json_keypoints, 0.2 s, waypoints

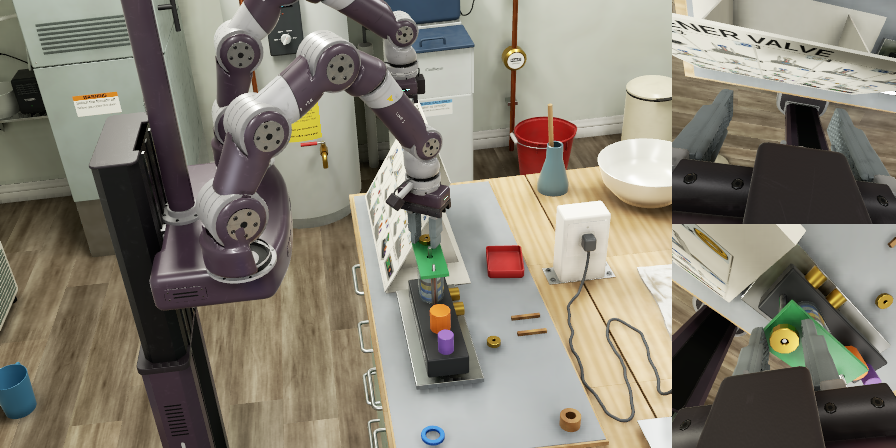R 422 -31 186, 1 0 -100, 80 -60 0, 34. L 424 234 314, 0 0 -100, 0 -100 0, 94. Base. Camera 221 -1419 1131, 1 84 -54, 99 -7 -9
{"right": {"points": [421.1, -31.0, 306.4, 400.2, -14.3, 186.3, 443.6, -47.2, 186.6]}, "left": {"points": [423.9, 234.2, 433.7, 424.0, 177.4, 313.6, 424.1, 291.4, 313.7]}, "base": [0.0, 0.0, 0.000]}

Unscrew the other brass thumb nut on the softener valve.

{"right": {"points": [421.4, -31.1, 306.5, 410.4, -5.6, 186.7, 432.8, -55.2, 186.4]}, "left": {"points": [424.2, 234.5, 433.6, 424.1, 177.5, 313.6, 424.1, 291.5, 313.7]}, "base": [0.2, 0.1, 0.000]}
